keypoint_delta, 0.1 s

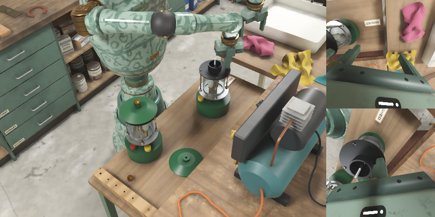R 212 957 1166, 0 100 1, 100 0 9, 0. L 333 902 1316, 0 100 0, 86 0 51, 110. Base. Camera 1209, -5 72 69, 100 6 0

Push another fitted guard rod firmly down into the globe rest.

R497490474498501501498501501 L500500500 B500500500
